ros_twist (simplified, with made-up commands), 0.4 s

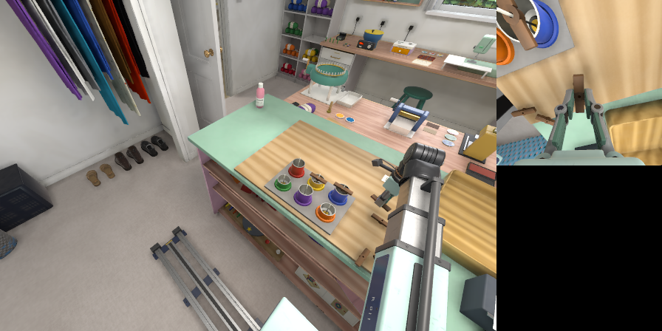R 637 133 106, 1 0 -100, 95 -31 1, 18. Base. Camera 13 224 724, 49 47 -74, 69 -73 0

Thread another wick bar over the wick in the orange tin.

twist: {linear: {x: -0.165, y: 0.160, z: 0.056}, angular: {x: 0.00, y: 0.00, z: 0.32}}
gripper: {position: 0.010}
cmd_vel: {linear: {x: 0.000, y: 0.000}, angular: {z: 0.000}}
